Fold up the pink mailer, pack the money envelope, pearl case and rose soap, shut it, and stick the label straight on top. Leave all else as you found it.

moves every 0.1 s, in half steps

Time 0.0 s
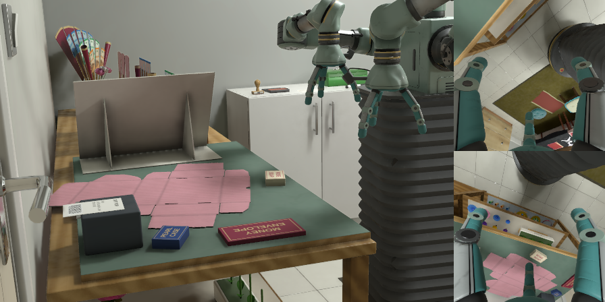C513 R570563660500600500513500401142t500418647i571541647m429541647e556519726 L591571583500600500487500599142t500582647i571459647m429459647e652480558

R502500504 L504500503
B501503498
B505510491
B510520482
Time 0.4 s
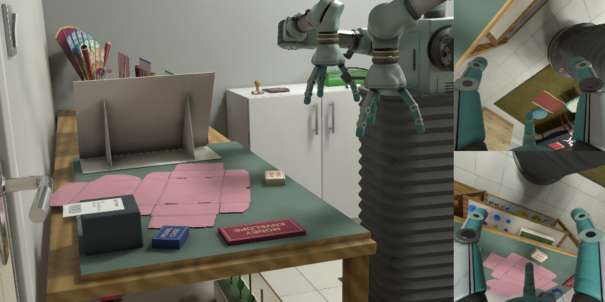C513 R570562660500600500511500401142t500418647i571541647m429541647e555519725 L589570582500600500489500599142t500582647i571459647m429459647e651480556

B516530473
R499504494 B520540465
B525547458
B528553452
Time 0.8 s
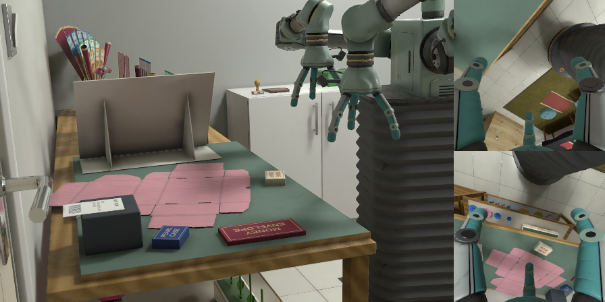C513 R560563651500600500501500400142t500418647i571541647m429541647e553519719 L571571572500600501499499600142t500582647i571459647m429459647e632480542

B531557449
B532560446
B533561445
B532560446
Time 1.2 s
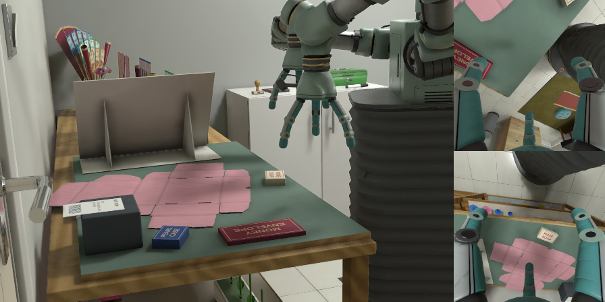C513 R545563640499600501485501401142t500418647i571541647m429541647e549519711 L544571560500600501515499599142t500582647i571459647m429459647e599480524

B531557448
B528552452
B525546458
B520539465
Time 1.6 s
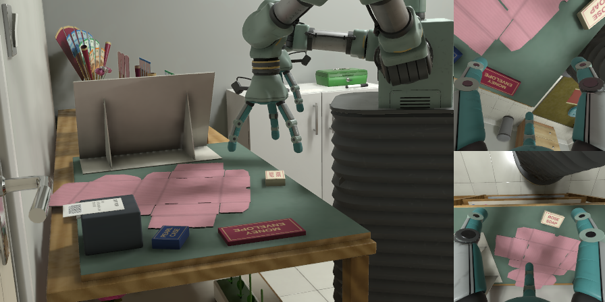C513 R530563636500600500472500404142t500418647i571541647m429541647e544519705 L518571556500600500528500596142t500582647i571459647m429459647e566479512

B515531473
B510521481
B505511491
hold
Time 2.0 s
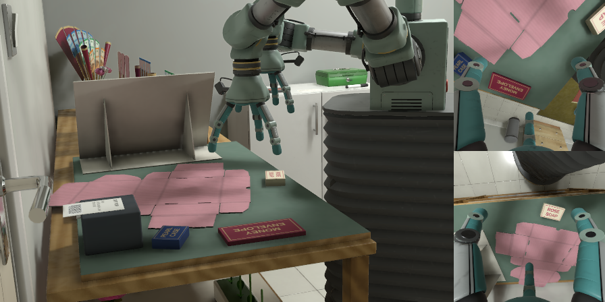C513 R525563633500600500468500405142t500418647i571541647m429541647e541519700 L510572555500600501532499595142t500582647i571459647m429459647e551480508

hold
hold
hold
hold
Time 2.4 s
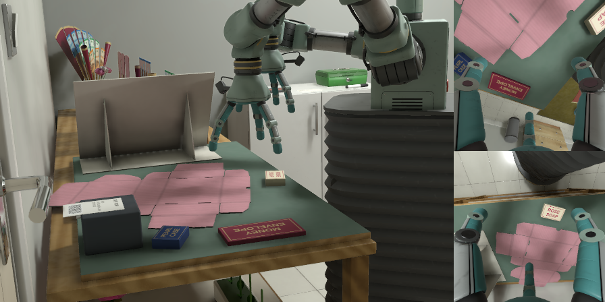C513 R526563634500600500468500405142t500418647i571541647m429541647e541519700 L510571555500600500532500595142t500582647i571459647m429459647e552480508

hold
hold
hold
L504496503
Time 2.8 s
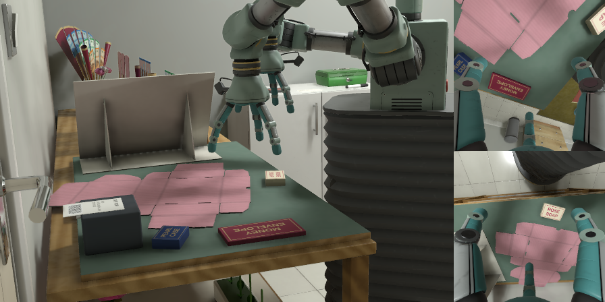C513 R525563633500600500468500405142t500418647i571541647m429541647e541519700 L510571555500600500532499595142t500582647i571459647m429459647e551480507

R503504501e499506498 L503502501e496508502
R503518501e499520498 L503518501e496522502
R502536499e499540498 L502536499e496540502
R503554501e499556498 L503554501e494556501
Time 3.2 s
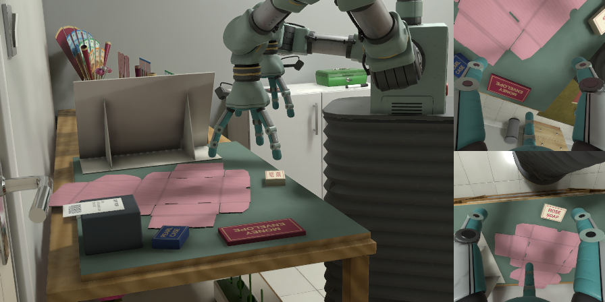C513 R525567633500600500468500405142t500418647i571541647m429541647e541522700 L510575555500600501532499595142t500582647i571459647m429459647e551483507

R503564501e499566498 L503564501e491564500
R503566501e500566500 L503564501e489564501
R503558501e500560500 L503556501e492558502
R503550501e500554500 L503550501e495554503
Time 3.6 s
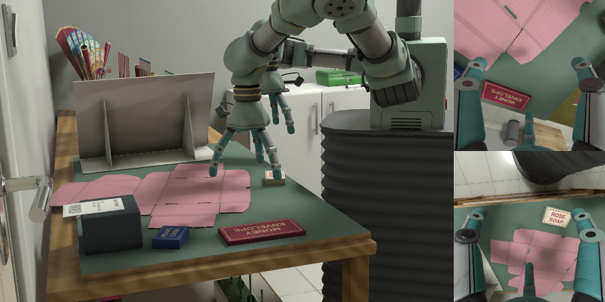C513 R525578633500600500468500405142t500418647i571541647m429541647e541532700 L510586555500600501532499595142t500582647i571459647m429459647e551493507

R504542503e500548500 L503542501e499550503
R504530503e501538497 L503530501e502542504
hold
hold
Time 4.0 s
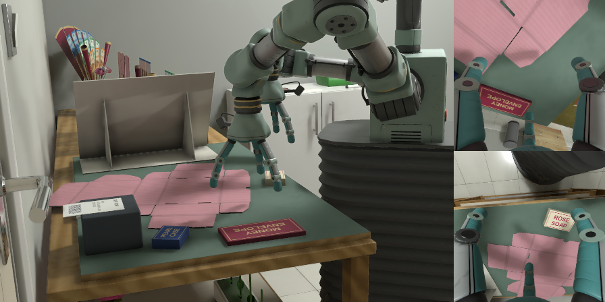C513 R525583633500600500468500405142t500418647i571541647m429541647e541539700 L510591555500600500532500595142t500582647i571459647m429459647e551500507

hold
hold
hold
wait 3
L503496496500498500500
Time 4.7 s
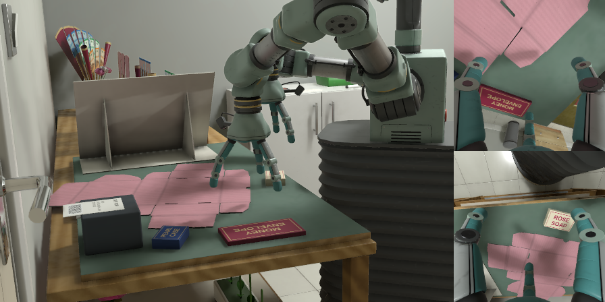C513 R525583633500600500468500405142t500418647i571541647m429541647e541539700 L510591555500600500532500595142t500582647i571459647m429459647e551500507

L504494491501496502500
L502492483501494502500
L504492477501492502500e516514480
L504492470501488502500e520518473
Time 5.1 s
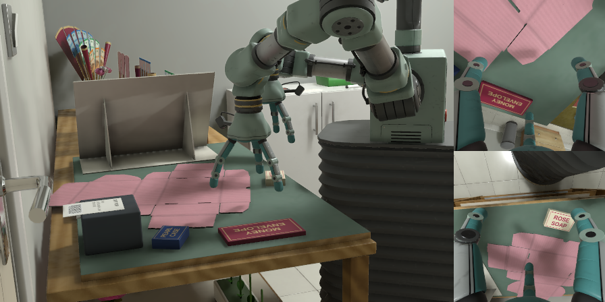C513 R525583633500600500468500405142t500418647i571541647m429541647e541539700 L510590552499600501529499596142t500582647i571459647m429459647e554501505

L505492468501486502500e524524469
L507492462504484503500e529528466
L508494461504484503500e533534461
L509496458505482502500e535538460
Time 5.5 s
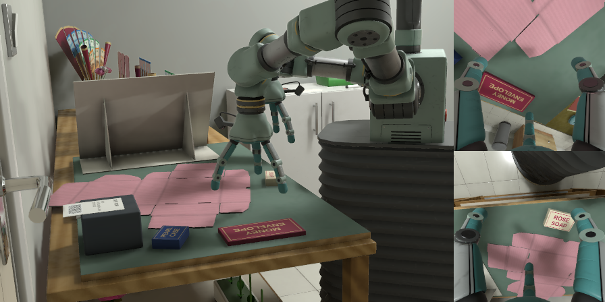C513 R525583633500600500468500405142t500418647i571541647m429541647e541539700 L510590546498600503520497598142t500582647i571459647m429459647e559505499

L512500459504482500500e532546459
L513504461506482499500e532552459
L513508465508482498500e530560459
L513512470510482497500e526566460
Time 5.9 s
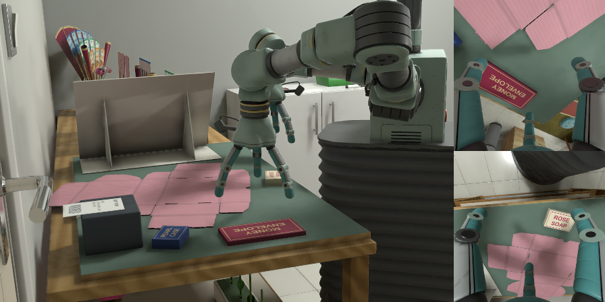C513 R525583633500600500468500405142t500418647i571541647m429541647e541539700 L512591539498600507510493599142t500582647i571459647m429459647e565513492

L514516476511484494500e520574462
L512520484511486494500e511580466
L511522494511488494500e504586470
L506524503511490494500e496588477
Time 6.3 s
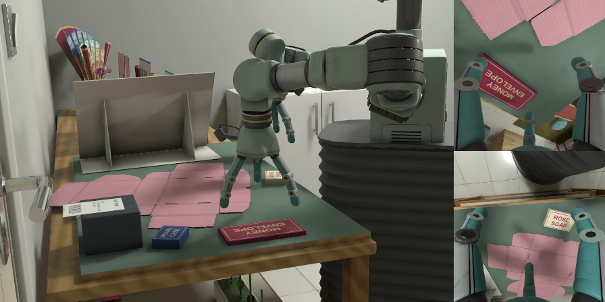C513 R525583633500600500468500405142t500418647i571541647m429541647e541539700 L514594537500599514501486599142t500582647i571459647m429459647e569525486

L504526511511494491500e486590483
L500524521511496491500e475588491
L498522529509500491500e464586497
L493518538507502492500e453580505
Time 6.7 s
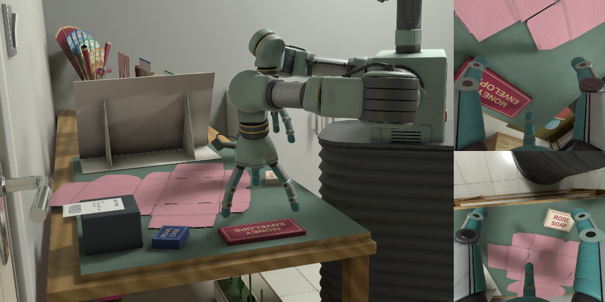C513 R525583633500600500468500405142t500418647i571541647m429541647e541539700 L513599540505598520498480598142t500582647i571459647m429459647e566539484

L490512544507506492500e447570511
L486506549505508493500
L485500552502510495500
Re501500497 L483494553500510496500e432544530
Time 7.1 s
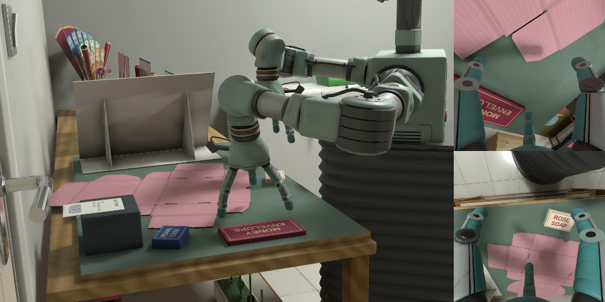C513 R525583633500600500468500405142t500418647i571541647m429541647e541539700 L511600548510597522502478597142t500582647i571459647m429459647e557550486

Re500500500 L482488554496510497500e430530534
L481482552495510498500e427514538
L480476550490512499500e426506541
L480472547488512500500e429498541
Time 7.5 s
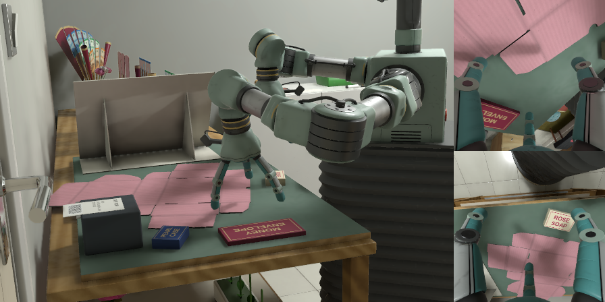C513 R525583633500600500468500405142t500418647i571541647m429541647e541539700 L508598556513598518507481598142t500582647i571459647m429459647e546554492

L480468543488510502500e435488543
L483464539488510502500e440482540
Re500500500 L484462534488508502500e449474540
R503498501 L485462531487508505500e453468539
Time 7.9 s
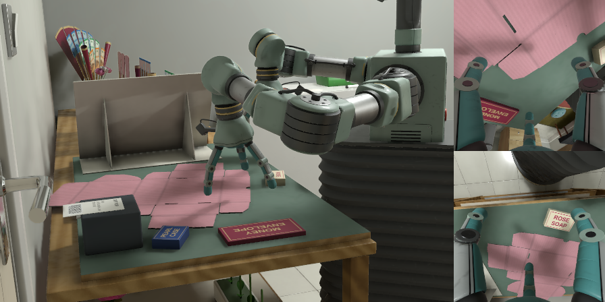C513 R525583633500600500468500405142t500418647i571541647m429541647e541539700 L504593562513599511513488598142t500582647i571459647m429459647e537551499

L488462527487506505500
L490464524487504505500
L493466520487504505500
L493470516489502504500e477468524
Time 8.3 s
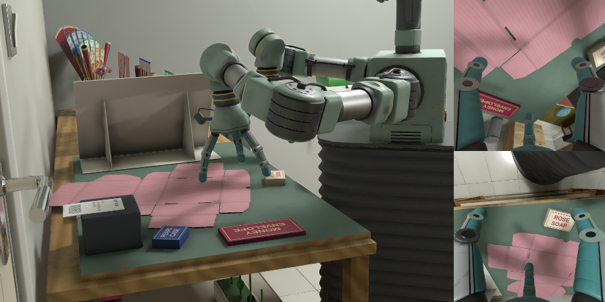C513 R525583633500600500468500405142t500418647i571541647m429541647e541539700 L502587566510599503516496599142t500582647i571459647m429459647e530546504

L495472512491502505500e480474522
L496476509493500504500e486476517
L498482508493500504500
L500488504
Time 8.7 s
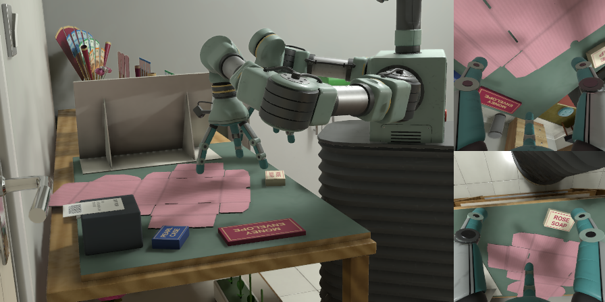C513 R525583633500600500468500405142t500418647i571541647m429541647e541539700 L501584567508600498516500599142t500582647i571459647m429459647e528542507

hold
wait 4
L504496503
L505494504
hold
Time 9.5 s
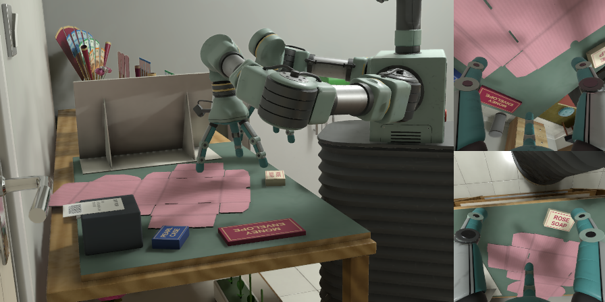C513 R525583633500600500468500405142t500418647i571541647m429541647e541539700 L501583567508600498516501599142t500582647i571459647m429459647e528541508

L504494503
hold
hold
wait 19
R507520462504484500500t500506500i495497500m505497500 L479502532497488495500t500494500i495503500m505503500
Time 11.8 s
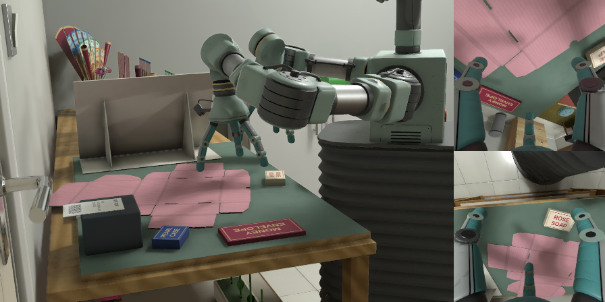C513 R525583633500600500468500405142t500418647i571541647m429541647e541539700 L501583567508600498516501599142t500582647i571459647m429459647e527541508

R510542423509468500500t500512500i490494500m510494500 L455508564494476489500t500488500i489506500m511506500
R513562390514454497500t500511500i490494500m510494500 L434516591492468486500t500489500i490506500m510506500
R512562389514454497500t500509499i491495499m509495499 L429518599491464484500t500491500i491505500m509505500
R511544421510466497500t500506500i491495500m509495500 L430518600491464484500t500494500i490506500m510506500
